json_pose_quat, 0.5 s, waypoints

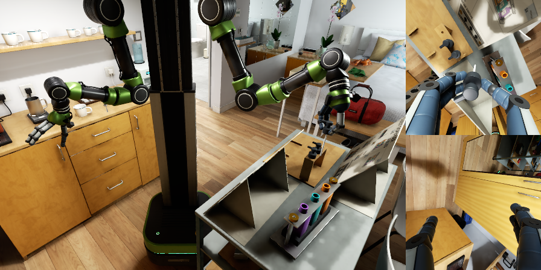R 302 -481 198, 45 -45 -77, 74 -29 61, 126, tips 0 -75 146, 12 74 147, -12 74 147. L 392 616 307, -2 0 -100, 99 12 -2, 22, tips 0 20 144, 12 -20 146, -12 -19 146. Base. Camera 1130 156 744, -85 1 -53, 1 100 0
{"right": {"position": [0.302, -0.481, 0.198], "rotation": [0.331, 0.800, 0.494, 0.079], "gripper": 0.126, "thumb": [0.000, -0.075, 0.146], "index": [0.012, 0.074, 0.147], "middle": [-0.012, 0.074, 0.147]}, "left": {"position": [0.392, 0.616, 0.307], "rotation": [0.008, -0.663, -0.748, 0.005], "gripper": 0.022, "thumb": [0.000, 0.020, 0.144], "index": [0.012, -0.020, 0.146], "middle": [-0.012, -0.019, 0.146]}, "base": [0.000, 0.000, 0.000]}

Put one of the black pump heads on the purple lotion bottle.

{"right": {"rotation": [0.330, 0.800, 0.494, 0.079]}, "left": {"position": [0.588, 0.498, 0.300], "rotation": [0.018, -0.689, -0.724, 0.019], "gripper": 0.008, "thumb": [0.000, 0.002, 0.138], "index": [0.012, -0.005, 0.141], "middle": [-0.012, -0.005, 0.141]}}
